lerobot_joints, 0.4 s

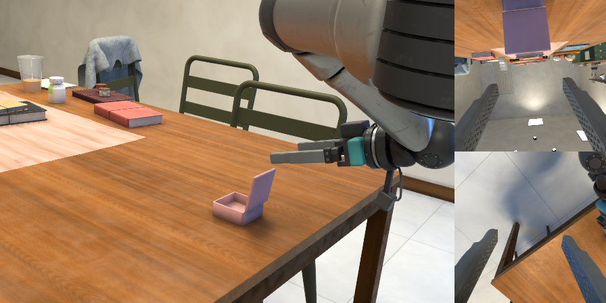R joints 108 30 -87 84 -76 103 -125, 442 -103 300, 0 0 -100, 0 100 0, 80. L joints 93 11 -127 104 41 -115 144, 474 150 150, 67 69 -29, -72 70 1, 80. Torso joints 184. Camera -276 369 390, 94 -14 -30, -12 -99 7
{"right_j1.pos": 107.8, "right_j2.pos": 30.3, "right_j3.pos": -87.1, "right_j4.pos": 83.6, "right_j5.pos": -75.7, "right_j6.pos": 103.3, "right_j7.pos": -124.5, "right_grip.pos": 100, "left_j1.pos": 93.1, "left_j2.pos": 10.9, "left_j3.pos": -126.6, "left_j4.pos": 104.3, "left_j5.pos": 40.9, "left_j6.pos": -115.3, "left_j7.pos": 144.4, "left_grip.pos": 100, "t1.pos": 184.4}

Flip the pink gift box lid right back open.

{"right_j1.pos": 108.0, "right_j2.pos": 30.3, "right_j3.pos": -87.1, "right_j4.pos": 83.6, "right_j5.pos": -75.6, "right_j6.pos": 103.4, "right_j7.pos": -124.6, "right_grip.pos": 100, "left_j1.pos": 97.2, "left_j2.pos": 7.6, "left_j3.pos": -128.2, "left_j4.pos": 106.3, "left_j5.pos": 47.6, "left_j6.pos": -115.5, "left_j7.pos": 148.2, "left_grip.pos": 100, "t1.pos": 183.8}
